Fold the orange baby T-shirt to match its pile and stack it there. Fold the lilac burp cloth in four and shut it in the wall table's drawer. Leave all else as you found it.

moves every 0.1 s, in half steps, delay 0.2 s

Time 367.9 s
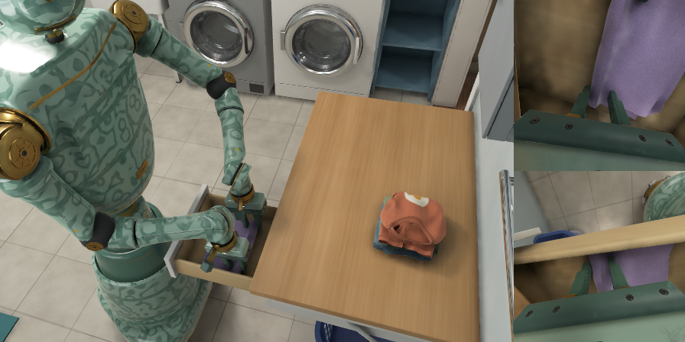C547 R468771410517599500406516529041e385712402 L478771446515598490405517527042e458690517

L503494500
R500498500499500498500
hold
hold
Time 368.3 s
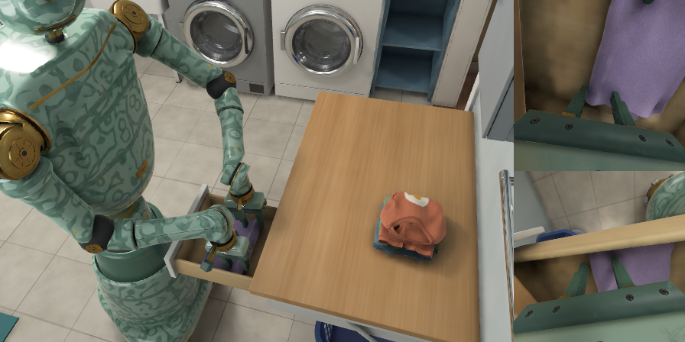C547 R468770410519598499406518529042e385712402 L479770446517598490406519527042e458690517

R498484501501500502500 L496484501500500503500
R495470504502500503500 L493470501501500504500
R491458505502500506500 L492458503502500506500
R488454504503500508500 L488454504502500509500
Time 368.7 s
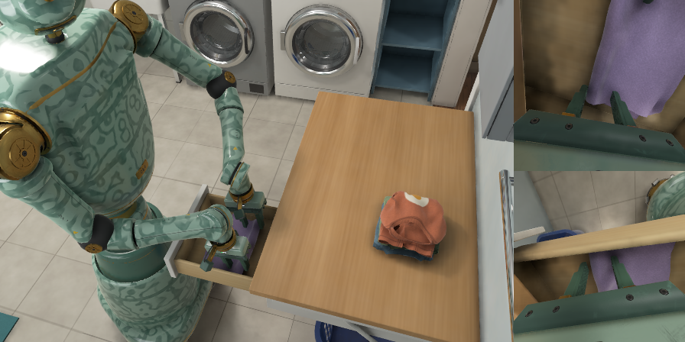C547 R468768410519598500406518529042e385712401 L478768445516598490405518527042e459689518

R484446505503500508500e508498474 L485446504502500509500
R482444506502500509500e508498468 L481444505505502509500
R478446507502500509500e511498469 L478446507505502509500
R478452507503500508500e508498471 L478452507503500508500
